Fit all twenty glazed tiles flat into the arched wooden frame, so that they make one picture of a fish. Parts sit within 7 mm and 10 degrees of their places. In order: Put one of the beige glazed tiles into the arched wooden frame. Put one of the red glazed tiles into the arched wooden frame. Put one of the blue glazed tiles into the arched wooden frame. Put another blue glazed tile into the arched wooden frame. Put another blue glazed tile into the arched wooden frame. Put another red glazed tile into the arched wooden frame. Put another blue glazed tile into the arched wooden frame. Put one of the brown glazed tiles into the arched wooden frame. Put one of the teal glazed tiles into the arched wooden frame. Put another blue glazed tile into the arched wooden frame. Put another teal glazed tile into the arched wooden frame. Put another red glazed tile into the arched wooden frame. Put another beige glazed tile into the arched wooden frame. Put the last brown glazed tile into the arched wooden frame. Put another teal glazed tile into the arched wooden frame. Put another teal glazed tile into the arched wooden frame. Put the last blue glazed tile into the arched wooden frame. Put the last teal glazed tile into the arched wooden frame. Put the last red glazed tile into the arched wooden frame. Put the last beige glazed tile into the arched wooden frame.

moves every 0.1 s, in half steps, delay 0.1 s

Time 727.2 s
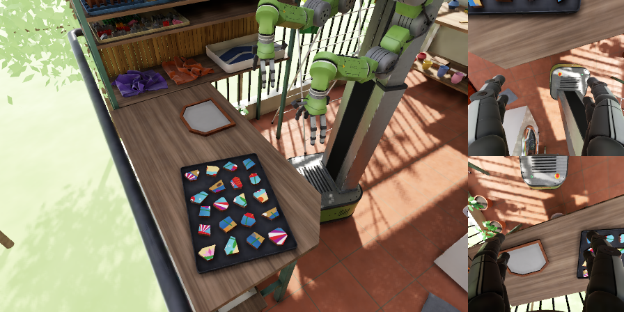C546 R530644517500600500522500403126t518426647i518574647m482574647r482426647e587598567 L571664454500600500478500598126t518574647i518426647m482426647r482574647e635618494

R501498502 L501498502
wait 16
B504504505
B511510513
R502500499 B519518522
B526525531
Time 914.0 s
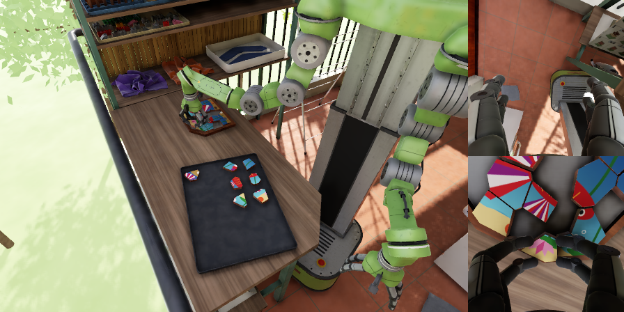C546 R450708516500600500590500456030t519476631i518522631m482523630r482480631e520654486 L600705328500600500426500567126t518574647i518426647m482426647r482574647e632663394

R504508498
R504508498
R504504498
R504502498
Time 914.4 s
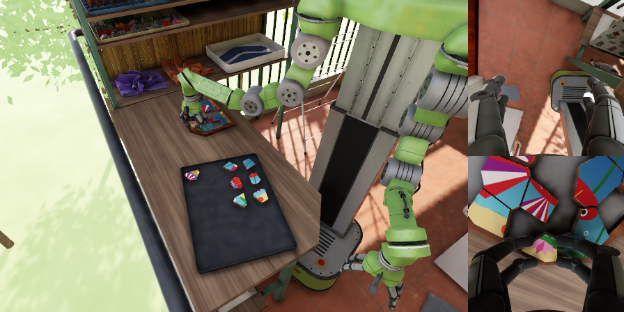C546 R450710516500600500590500456030t519476631i518522631m482523630r482480631e521654486 L600705328500600500426500567126t518574647i518426647m482426647r482574647e632663394

hold
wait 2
Rt500505497i500493497m500493498r500507497
Rt500499500i500499500m500499500r500501500
Ri500501500m500501500r500499500
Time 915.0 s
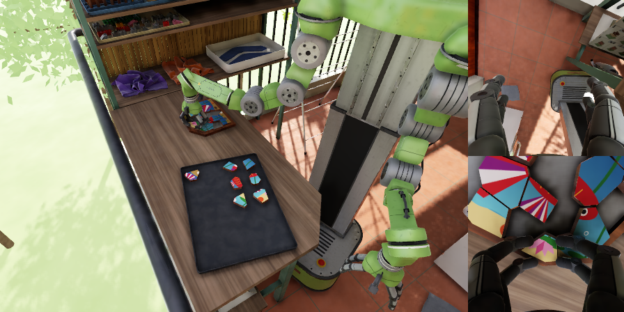C546 R450711515500600500590500456030t519476631i518522631m482523631r482480631e521655486 L600705328500600500426500567126t518574647i518426647m482426647r482574647e632663394

Rt500498500i500502500m500502500r500498500
Rt500497500i500503500m500503500r500497500
Rt500497500i500504500m500504500r500496500
Ri500504500
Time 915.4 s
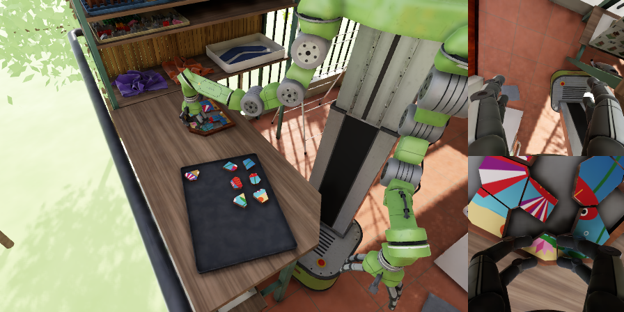C546 R450711515500600500590500456034t519473631i518523631m482525631r482477631e521655486 L600705328500600500426500567126t518574647i518426647m482426647r482574647e632663394

hold
Ri500502500
Ri500502500
R502494499
R502488499
R503480496r500498500
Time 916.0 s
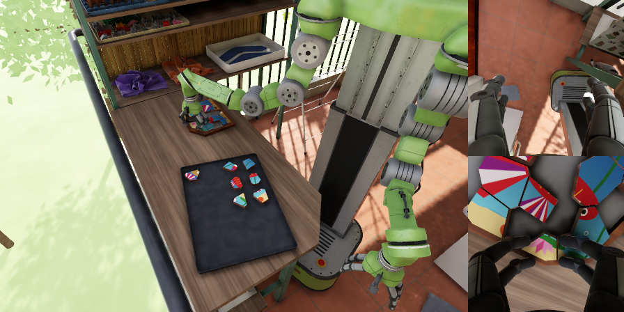C546 R450710515500600500590500456040t519471631i518527631m482527631r482475631e521654486 L600705328500600500426500567126t518574647i518426647m482426647r482574647e632663394

R504474491500504500500t500501500
R506474472500514500500t500496500i500505500m500505500r500493500
R506478445500528500500t499495502i500506502m500507502r500493501
R509484417500540500500
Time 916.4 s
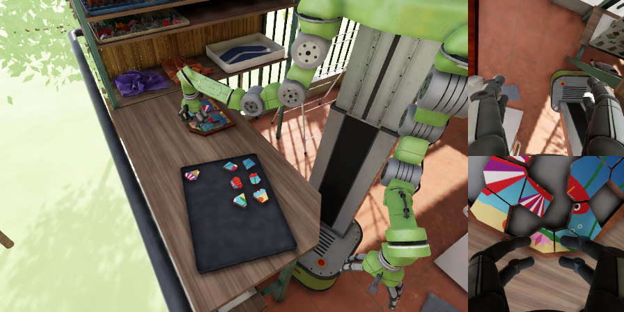C546 R450706511500600500587500450044t519470631i518530631m482529631r482471631e522655483 L600705328500600500426500567126t518574647i518426647m482426647r482574647e632663394

R510490396500552500500m500503502
R512496382500558500500
R513498379499560498500
R513498379497560499500
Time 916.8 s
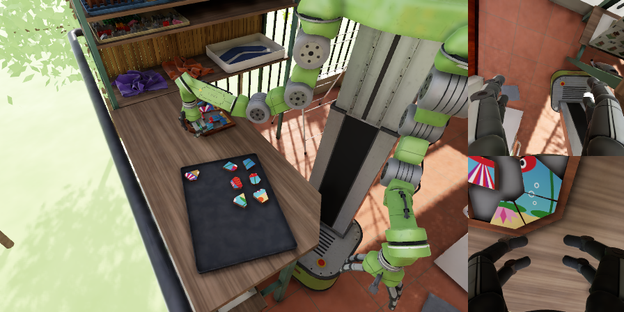C546 R452704490500600501563501422051t518467633i518533632m482534633r482467632e527659474 L600705328500600500426500567126t518574647i518426647m482426647r482574647e632663394

R511498380498560501500
R511498380500560500500
R512498382499560498500
R512500386497558499500
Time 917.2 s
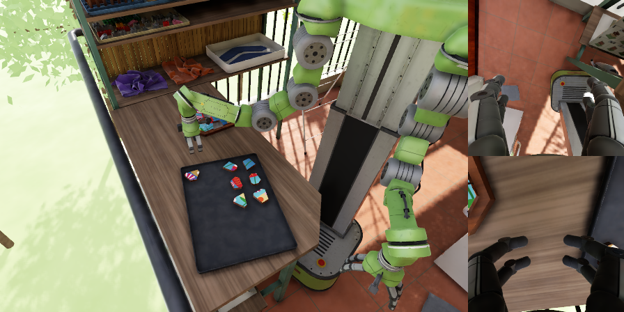C546 R454704468500600501530501405051t518467633i518533632m482534633r482467632e529661468 L600705328500600500426500567126t518574647i518426647m482426647r482574647e632663395

R511502393498554501500
R509502408498548501500
R508504422498540501500
R506506441497530499500
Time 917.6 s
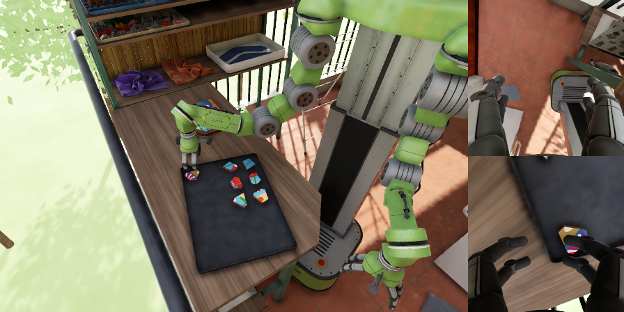C546 R457705444500600501489501401051t518467633i518533632m482534633r482467632e529663460 L600705328500600500426500567126t518574647i518426647m482426647r482574647e632663395

R506508459497520499500
R503506476498512501500
R503504487498508501500
R503502496
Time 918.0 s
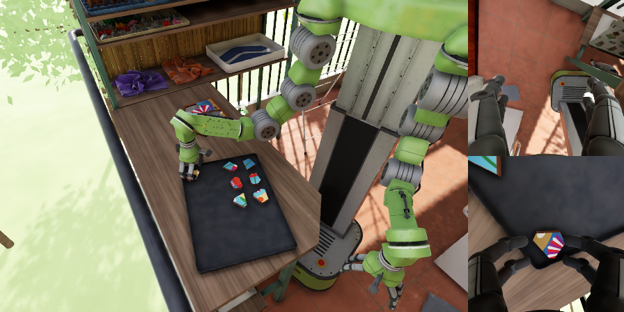C546 R458706436500600500475500403051t518467633i518533632m482534633r482467632e529663458 L600705328500600500426500567126t518574647i518426647m482426647r482574647e632663395

hold
hold
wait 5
R501500502
hold
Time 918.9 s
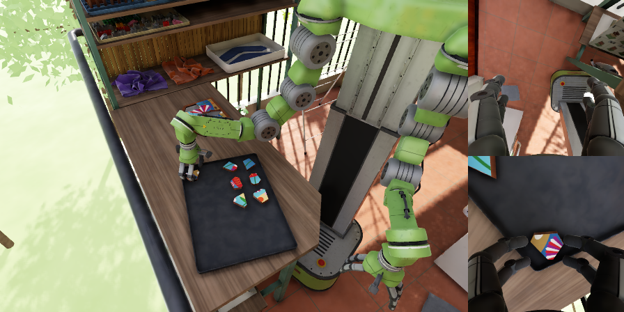C546 R458707436500600500474500403051t518467633i518533632m482534633r482467632e529663458 L600705328500600500426500567126t518574647i518426647m482426647r482574647e632663395

hold
hold
R500504500
R500512500
R500518500501500502500
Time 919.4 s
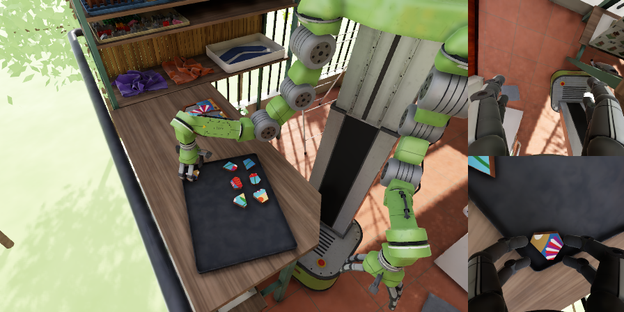C546 R457708436500600500474500403051t518467633i518533632m482534633r482467632e529663458 L600705328500600500426500567126t518574647i518426647m482426647r482574647e632663395

R501520502
R501518502
R501512502t500503497i500497498m500497497r500503498
R503506501t500506497i500495498m500495497r500505498
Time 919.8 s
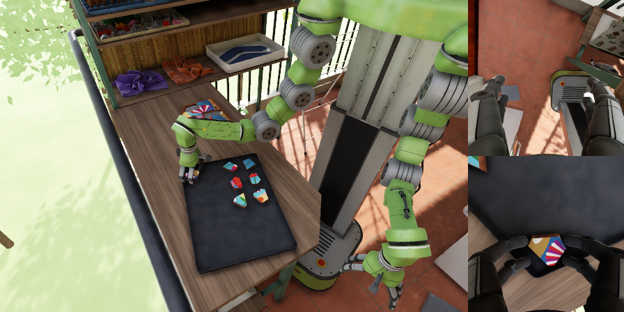C546 R457712436500600500474500403049t518467632i518533632m482533632r482467632e530665458 L600705328500600500426500567126t518574647i518426647m482426647r482574647e632663395

R503502501t500505498m500495498
Rt500502500i500496500m500495500r500505500
Rt500502500i500499500m500495500r500505500
Rm500501500r500505500
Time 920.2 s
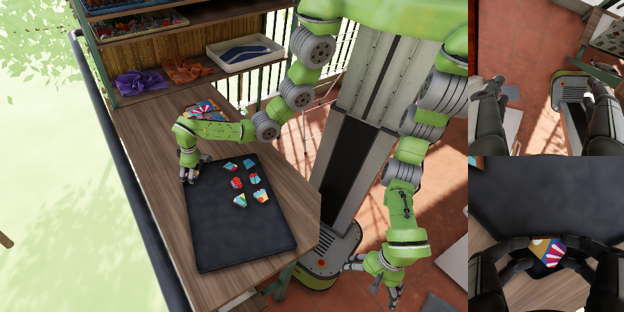C546 R457712436500600500474500403043t518470631i518529631m482529631r482474631e530665458 L600705328500600500426500567126t518574647i518426647m482426647r482574647e632663395

Rt500501500m500501500r500505500
Rr500505500
Rr500505500
Rr500505500
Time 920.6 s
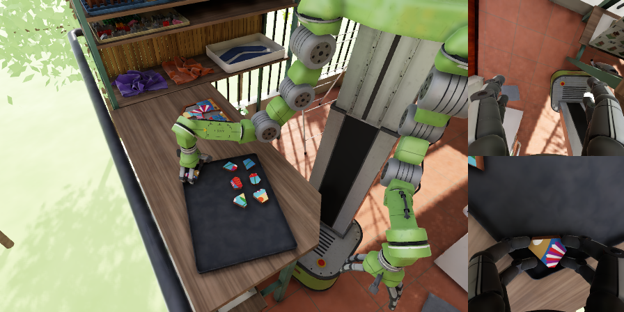C546 R457712436500600500474500403042t518471631i518529631m482530631r482479630e530665458 L600705328500600500426500567126t518574647i518426647m482426647r482574647e632663395

Rr500505500
Rr500505500
Rr500505500
Rt500504498i500495498m500495498r500504498
Rt500507498i500490497m500491497r500507496
Rt500507497i500489496m500489496r500508495
hold
Rr500509495
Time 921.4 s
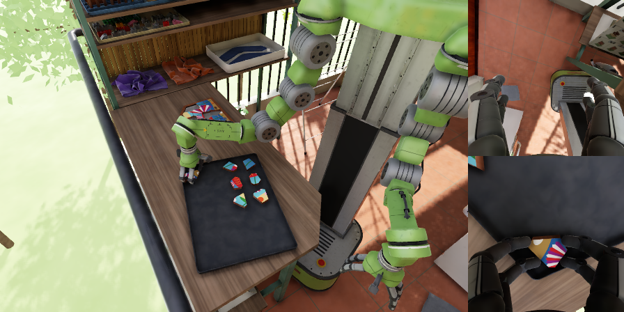C546 R457712436500600500474500403042t518472631i518530631m482530631r482483631e530665458 L600705328500600500426500567126t518574647i518426647m482426647r482574647e632663395

Rt500508497i500488496
hold
Rm500488496
Rr500510494
R501496502i500487495
R501488502
R501480502t500509497m500487495
R503472505r500511494
R505468515500502500500
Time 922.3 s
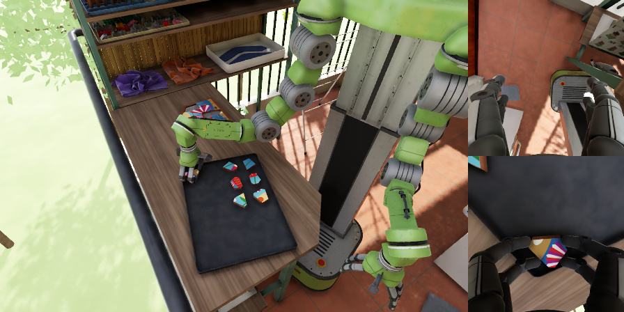C546 R457711436500600500474500403042t518472631i518530631m482530631r482483631e530664458 L600705328500600500426500567126t518574647i518426647m482426647r482574647e632663395

R508470543500504500500
R514476571500506500500t500509496i500486494m500486495r500512493
R518484598500508500500i500485494
R522492614502508499500t500510496
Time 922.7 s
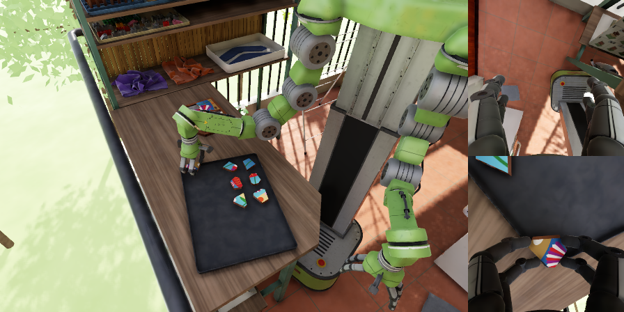C546 R459705447499600500472500404042t518472631i518530631m482530631r482483631e533664463 L600705328500600500426500567126t518574647i518426647m482426647r482574647e632663395

R522496623502508499500
R523498625502510499500
R522498623500510500500
R524500622500510500500
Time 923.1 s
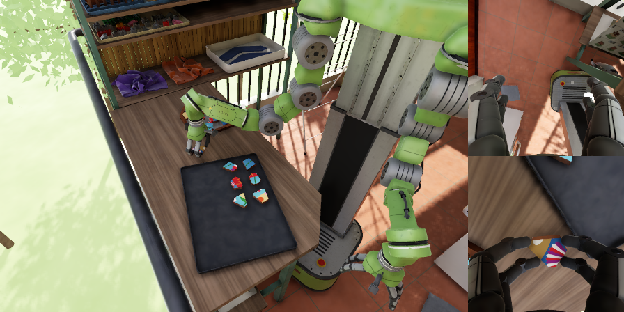C546 R463704468500600500466500406042t518472631i518530631m482530631r482483631e536665468 L600705328500600500426500567126t518574647i518426647m482426647r482574647e632663395

R525500624502510499500
R523500625502510499500
R523498625502508499500
R522498623503508501500
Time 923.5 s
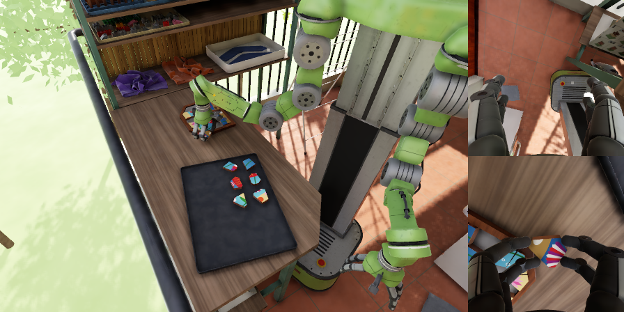C546 R467704497500600499459499409042t518472631i518530631m482530631r482483631e538664477 L600705328500600500426500567126t518574647i518426647m482426647r482574647e632663394

R522498623503510501500
R523498621502510499500
R522498614502510499500
R521502604502508499500
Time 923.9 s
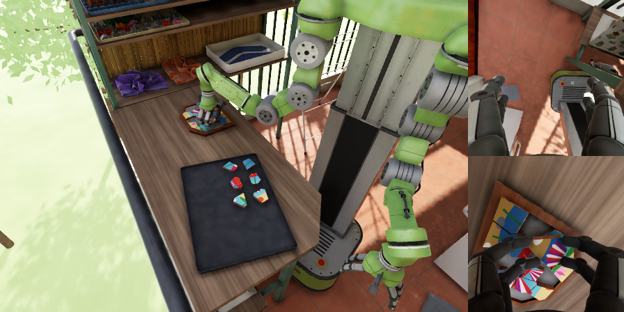C546 R471704521500600499453499412042t518472631i518530631m482530631r482483631e535662485 L600705328500600500426500567126t518574647i518426647m482426647r482574647e632663394

R518504588503506501500
R514506571503506501500
R510508551
R508508534
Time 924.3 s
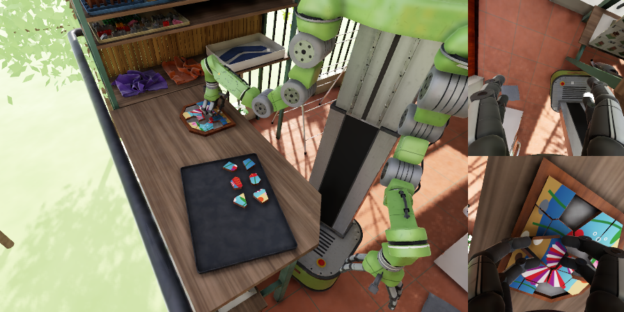C546 R474705537500600500450500414042t518472631i518530631m482530631r482483631e533661491 L600705328500600500426500567126t518574647i518426647m482426647r482574647e632663394

R506506517500502500500
R505502509
hold
hold
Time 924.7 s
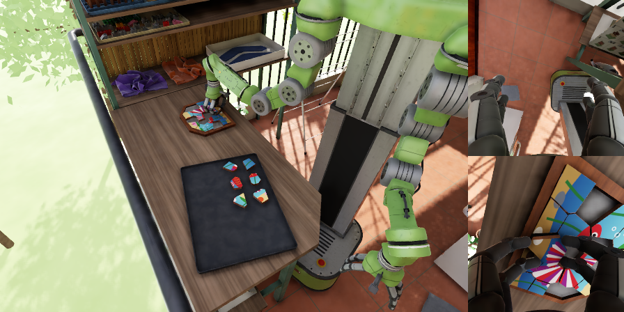C546 R475707542500600500448500414042t518472631i518530631m482530631r482483631e532660494 L600705328500600500426500567126t518574647i518426647m482426647r482574647e632663394

R502498499
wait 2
R502500499
R504502500501498502500
R505504502
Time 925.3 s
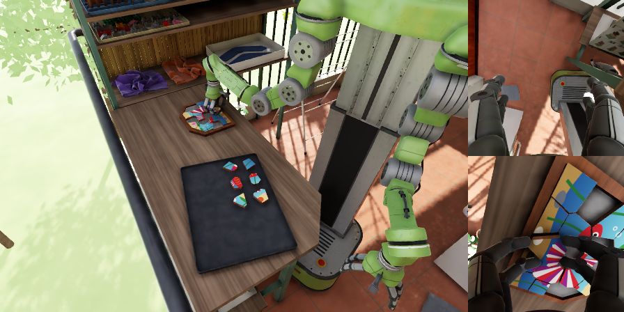C546 R475707542500600500448500414042t518472631i518530631m482530631r482483631e532660494 L600705328500600500426500567126t518574647i518426647m482426647r482574647e632663394

R505506502
R502508499
R502508499
R500506500
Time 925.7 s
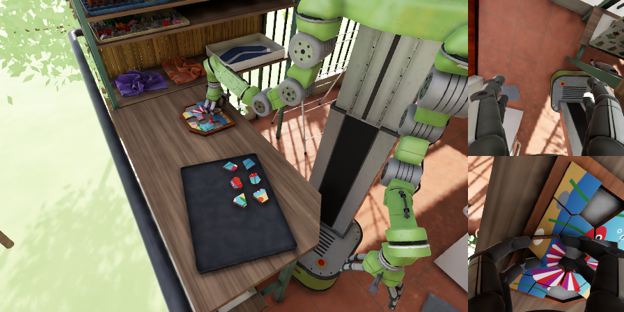C546 R475709542499600500449500414042t518472631i518530631m482530631r482483631e533661493 L600705328500600500426500567126t518574647i518426647m482426647r482574647e632663394

R503504501
R503502501
hold
R502498499
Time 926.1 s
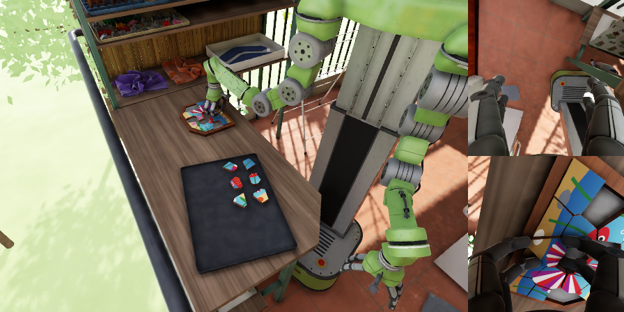C546 R475710543499600500449500414042t518472631i518530631m482530631r482483631e533661493 L600705328500600500426500567126t518574647i518426647m482426647r482574647e632663394

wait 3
Rt500508497i500488496m500489497r500509496
R503498501499500498500t500503499i500496499m500496499r500503499
Rt500499500i500501500m500501500r500499500
R502496499t500498500
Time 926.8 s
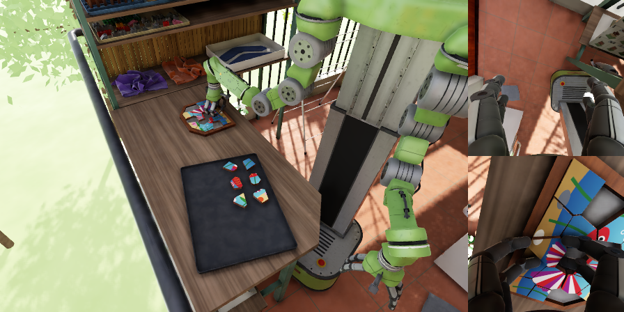C546 R475710543500600500449500414042t518471631i518530631m482530631r482483631e533661493 L600705328500600500426500567126t518574647i518426647m482426647r482574647e632663394

Rt500497500i500503500m500503500r500497500
R502496499t500496500i500505504m500505504r500493500
Rt500497501m500505505r500487500
R503496501i500502502m500502502r500487501
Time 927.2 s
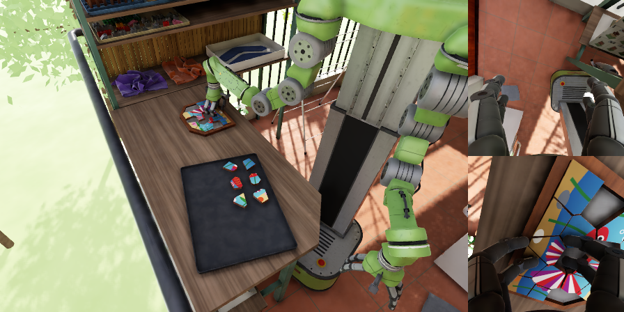C546 R475710543500600500449500414050t518467631i518534633m482535634r482477631e533661494 L600705328500600500426500567126t518574647i518426647m482426647r482574647e632663394

R502492499m500498498
R501486497i500500499r500495500
R501482493i500499498
R502482481t500503499i500498497m500498498r500502499
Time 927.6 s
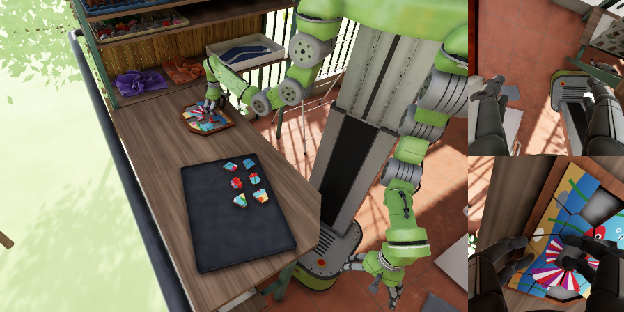C546 R475708542500600500449500414051t518467632i518534633m482533632r482467632e533660493 L600705328500600500426500567126t518574647i518426647m482426647r482574647e632663394

R499484453t500501500i500498500m500499500r500502500
R496486421502498499500t500504499i500494500m500494499r500506499
R493492389t500499501i500499500m500500499r500499500
R493496371500498500500t500503499i500495497m500495498r500504498
